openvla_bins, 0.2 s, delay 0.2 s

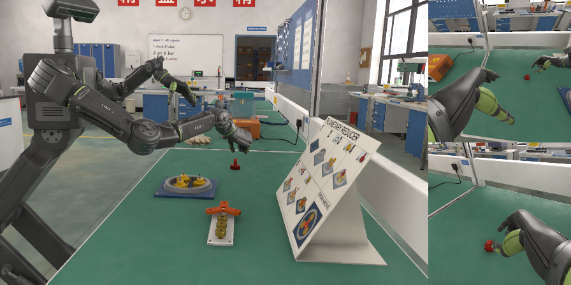R 98 28 1426, -8 66 75, 99 -1 12, 16, tips 15 25 124, 15 68 125, 6 43 74, -10 40 66, -22 39 59. L -143 -179 1596, 17 93 -34, -95 5 -32, 96, tips 15 12 123, 21 -106 124, 4 -106 125, -13 -107 122, -28 -104 102. Base. Camera 399, 2 -98 -20

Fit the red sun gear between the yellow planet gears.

128 129 128 128 128 128 42 128 128 128 128 128 128 128 128 128 128 128 128 128 128 128 128 128 128 128 128 128 255 128 128 128 128 128 128 128 128 128 128 128 128 128 128 128 128 128 128
